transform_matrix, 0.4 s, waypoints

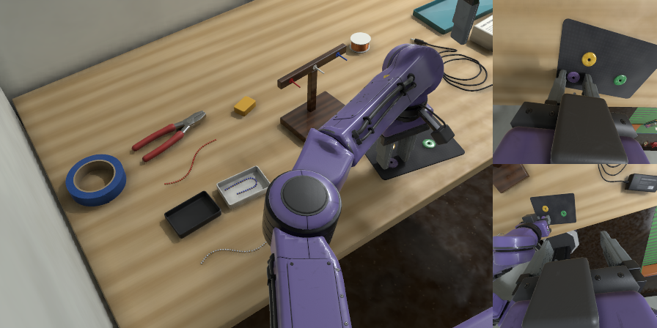R 509 -293 263, 0 0 -100, 0 -100 0, 94. L 504 -153 22, 0 0 -100, -5 -100 0, 34. Camera 21 323 758, 62 -23 -76, -42 -90 -7
right matrix: 1.000 -0.001 0.001 0.509 -0.001 -1.000 0.003 -0.293 0.001 -0.003 -1.000 0.263; gripper: 0.094
left matrix: 0.999 -0.054 0.000 0.504 -0.054 -0.999 0.000 -0.153 -0.001 0.000 -1.000 0.022; gripper: 0.034

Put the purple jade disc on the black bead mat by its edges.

left matrix: 0.998 -0.054 0.008 0.496 -0.054 -0.999 0.001 -0.127 0.008 -0.002 -1.000 0.102; gripper: 0.094
